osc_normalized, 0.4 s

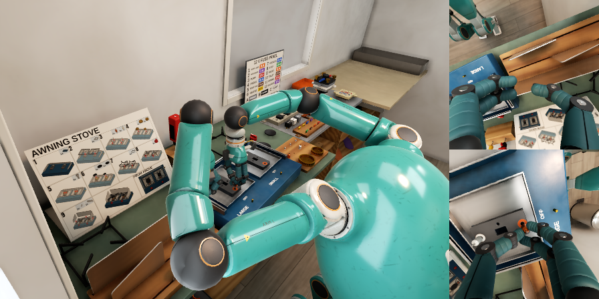R 410 178 115, -8 0 -100, -99 6 8, 0, tips 0 -8 144, 12 12 148, -12 -2 142. L 331 391 224, 0 0 -100, 25 97 0, 20, tips 0 19 129, 12 -18 131, -12 -18 131. Base. Camera -137 725 752, 62 -56 -55, -64 -76 5

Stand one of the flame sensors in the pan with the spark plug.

[0.008, 0.004, -0.063, 0.000, 0.000, 0.000, 1.00, 0.000, 0.000, 0.000, 0.000, -0.007, -0.006, 0.000, 0.000, 0.000, 0.000, 0.000, 0.000, 0.000, 0.000, 0.000, 0.67, 0.000, 0.000, 0.000, 0.000, 0.000, 0.000, 0.000, 0.000, 0.000, 0.000, 0.000, 0.000]
